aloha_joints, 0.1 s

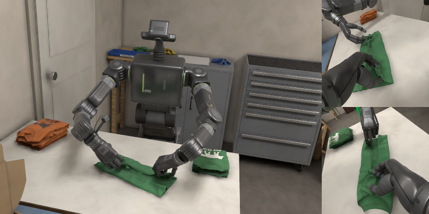R joints 65 19 -42 57 87 -98 -3, 517 -97 827, -72 20 -66, 55 75 -37, 34, tips 15 22 124, 21 71 125, 4 72 125, -12 72 121, -27 74 109. L joints 75 16 -54 39 95 -98 -75, 560 130 798, -26 1 -97, 16 99 -3, 35, tips 15 -22 124, 24 -72 125, 6 -71 125, -10 -40 66, -21 -39 60. Torso joints 220. Base. Camera 1758 217 1590, -92 -10 -37, -13 99 7
[1.304, 0.275, -0.938, 0.681, 1.652, -1.711, -1.312, 0.36, 0.015, -0.022, 0.124, 0.024, -0.072, 0.125, 0.006, -0.071, 0.125, -0.010, -0.040, 0.066, -0.021, -0.039, 0.060, 1.142, 0.337, -0.729, 1.000, 1.525, -1.717, -0.052, 0.36, 0.015, 0.022, 0.124, 0.021, 0.071, 0.125, 0.004, 0.072, 0.125, -0.012, 0.072, 0.121, -0.027, 0.074, 0.109, 0.220, 0.000, 0.000, 0.000]

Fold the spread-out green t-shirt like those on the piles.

[1.304, 0.273, -0.933, 0.687, 1.637, -1.673, -1.337, 0.36, 0.015, -0.021, 0.124, 0.024, -0.072, 0.126, 0.006, -0.071, 0.126, -0.010, -0.040, 0.066, -0.021, -0.039, 0.060, 1.152, 0.342, -0.739, 1.000, 1.485, -1.680, -0.091, 0.36, 0.015, 0.021, 0.124, 0.021, 0.071, 0.125, 0.004, 0.072, 0.125, -0.012, 0.072, 0.121, -0.027, 0.074, 0.109, 0.220, 0.000, 0.000, 0.000]
